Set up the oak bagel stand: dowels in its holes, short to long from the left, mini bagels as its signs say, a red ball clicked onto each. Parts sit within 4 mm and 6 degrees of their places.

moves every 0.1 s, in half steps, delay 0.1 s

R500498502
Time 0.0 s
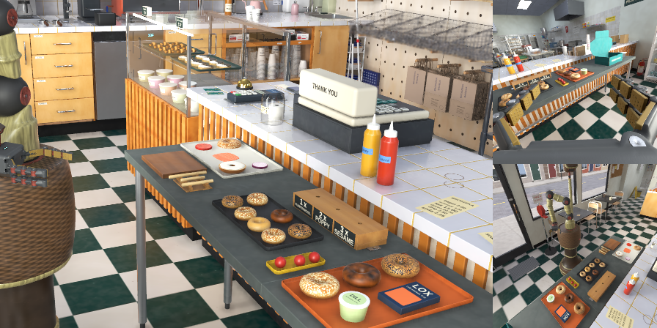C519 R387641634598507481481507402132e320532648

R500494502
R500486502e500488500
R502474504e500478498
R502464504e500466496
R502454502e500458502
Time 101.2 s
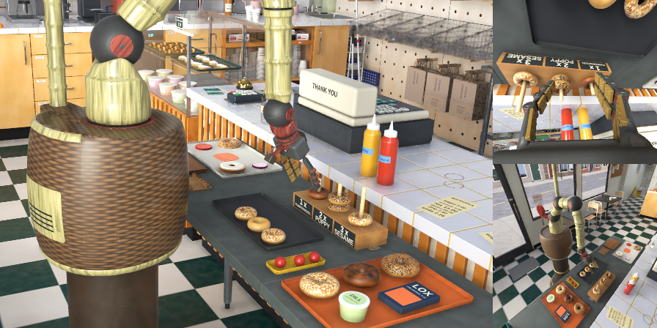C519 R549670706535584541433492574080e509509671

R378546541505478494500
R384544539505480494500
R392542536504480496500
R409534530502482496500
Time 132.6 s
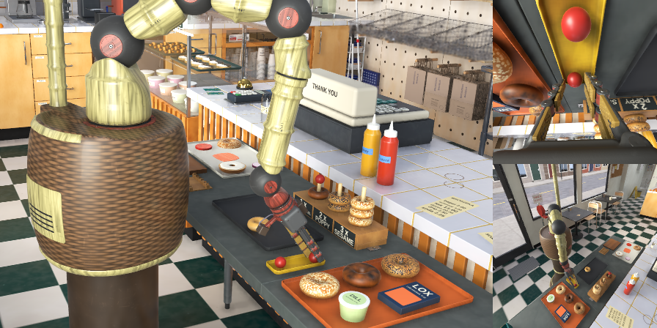C519 R555702648553582523461500592039e524541632

R498496500500500500461
hold
hold
hold
hold
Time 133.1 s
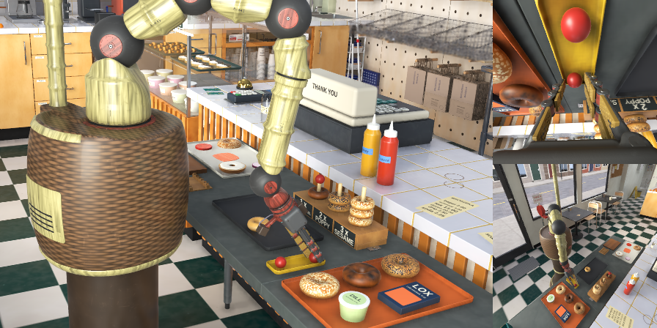C519 R555702648553582523461500592039e524541632

hold
hold
hold
hold
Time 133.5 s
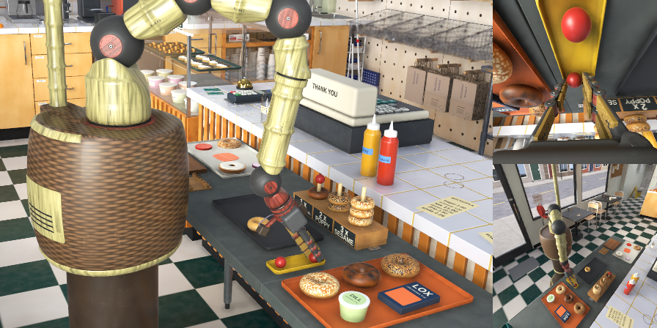C519 R555702648553582523461500592030e524541632

hold
hold
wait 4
R496496502
hold
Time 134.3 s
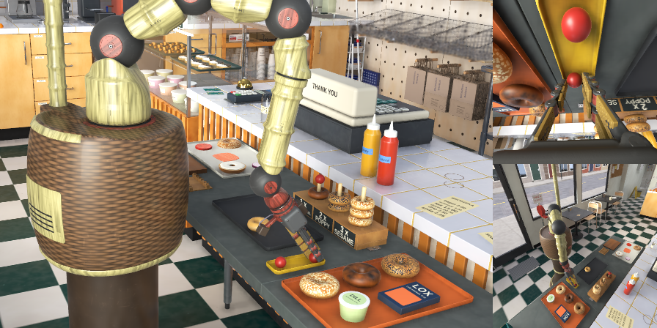C519 R555702648553582523461500592030e524541632

hold
hold
R498470500
R500440504
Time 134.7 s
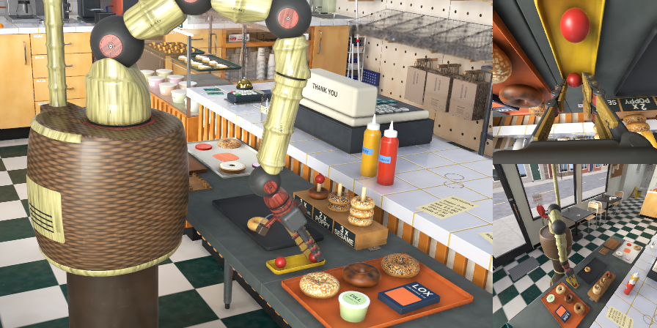C519 R555701648553582523461500592030e524541632

R507412529
R515406560
R525414593
R532430613
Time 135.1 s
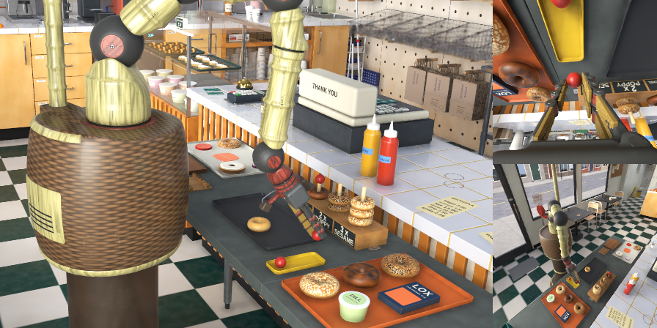C519 R558683658553582522461500592030e519522643

R535438624500498498500
R537438624
R535438622
R537438620502498500500
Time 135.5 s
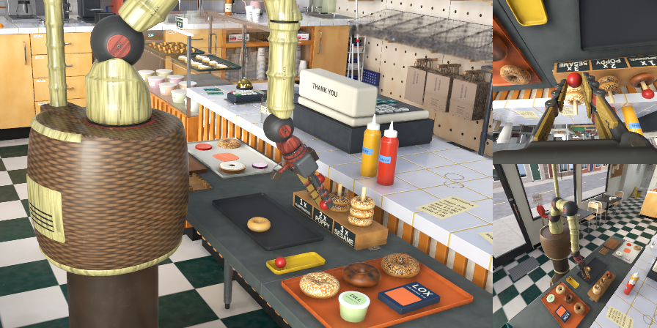C519 R566671684554581522461501592030e512511664

R537446618
R544456615
R543474600
R541488582
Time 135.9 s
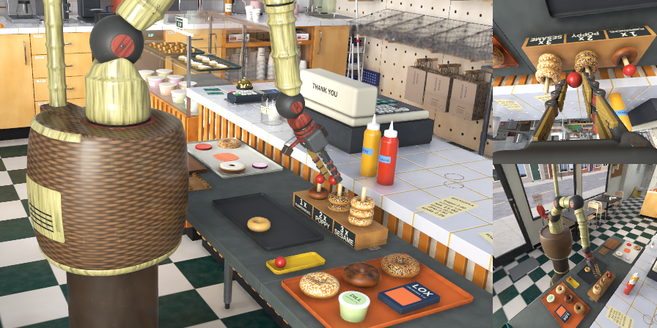C519 R574663705553582523460500592030e507507674

R531498555502498498500
R519500532
R507498513
hold
